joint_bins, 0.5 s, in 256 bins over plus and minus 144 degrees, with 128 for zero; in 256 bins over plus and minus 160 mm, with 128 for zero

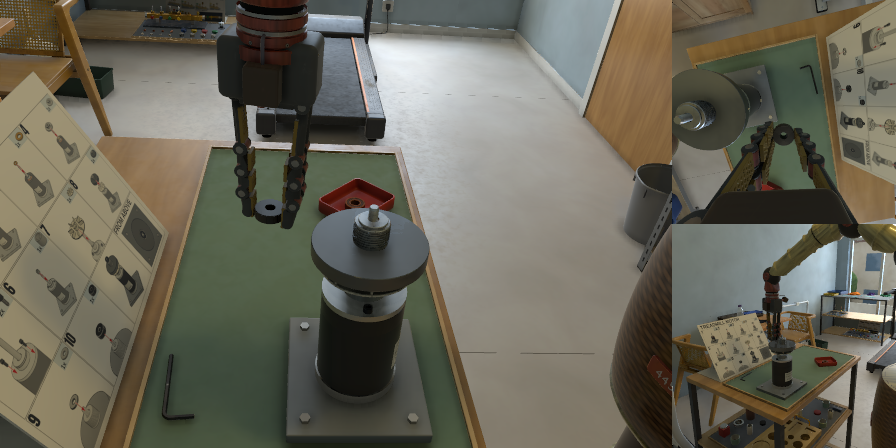R joints 16 26 23 73 0 56 -81, 682 -182 224, 1 0 -100, 91 -41 1, 32. Torso joints 248. Base. Camera 790 340 568, -27 -77 -57, -95 29 6

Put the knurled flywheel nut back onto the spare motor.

126 119 128 135 128 130 86 1 128 128 128 128
